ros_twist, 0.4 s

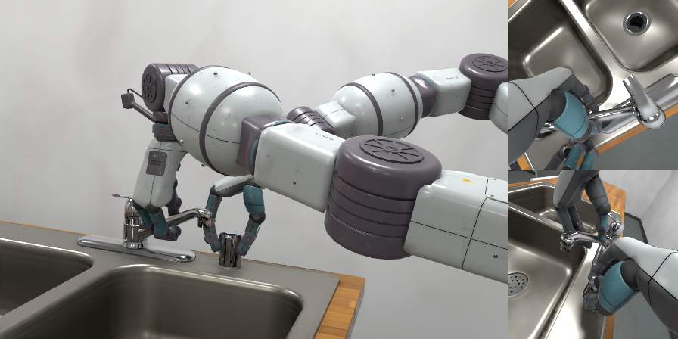R 859 -141 46, 1 22 -98, 100 0 1, 30, tips 22 31 153, 30 80 154, 6 84 154. L 962 -98 86, -2 -65 -76, -3 -76 65, 14, tips 22 -41 153, 30 -77 154, 6 -73 155. Camera 532 837 362, 28 -95 -17, -95 -29 6

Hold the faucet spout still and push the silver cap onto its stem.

right_twist: {linear: {x: -0.001, y: 0.001, z: 0.011}, angular: {x: 0.00, y: 0.00, z: 0.00}}
right_gripper: {position: 0.015}
right_thumb: {thumb_x: -0.002, thumb_y: -0.040, thumb_z: 0.017}
right_index: {index_x: 0.000, index_y: 0.024, index_z: 0.010}
right_middle: {middle_x: -0.002, middle_y: 0.017, middle_z: 0.007}
left_twist: {linear: {x: 0.000, y: 0.000, z: 0.000}, angular: {x: 0.00, y: 0.00, z: 0.00}}
left_gripper: {position: 0.000}
left_thumb: {thumb_x: -0.003, thumb_y: 0.020, thumb_z: 0.007}
left_index: {index_x: -0.001, index_y: -0.013, index_z: 0.007}
left_middle: {middle_x: 0.001, middle_y: -0.005, middle_z: 0.005}
